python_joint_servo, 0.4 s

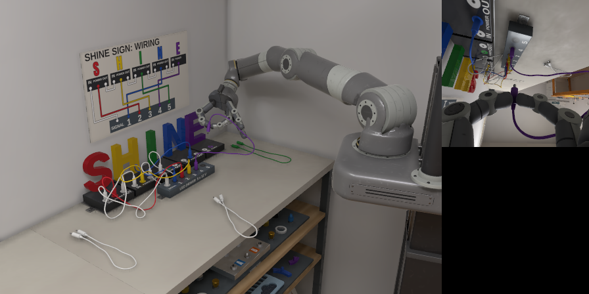R joints 44 79 7 32 -7 127 95, 660 -294 174, 12 81 -58, -99 10 -6, 4, tips 0 -17 159, 30 126 155, 0 11 161, -30 126 155. Torso joints 876. Base. Camera 57 1248 804, 31 -86 -40, -94 -34 -1
arm.servo_j([0.771, 1.375, 0.116, 0.567, -0.121, 2.209, 1.653])
arm.gripper.move(0.004)
arm.move_thumb(0.000, -0.017, 0.159)
arm.move_index(0.030, 0.126, 0.155)
arm.move_middle(0.000, 0.011, 0.161)
arm.move_ring(-0.030, 0.126, 0.155)
torso.move(0.876)
base.move(0.000, 0.000, 0.000)

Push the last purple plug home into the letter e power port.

arm.servo_j([0.753, 1.192, -0.069, 0.875, 0.314, 1.591, 2.235])
arm.gripper.move(0.000)
arm.move_thumb(0.000, 0.008, 0.140)
arm.move_index(0.030, 0.127, 0.155)
arm.move_middle(0.000, -0.027, 0.128)
arm.move_ring(-0.030, 0.127, 0.155)
torso.move(0.877)
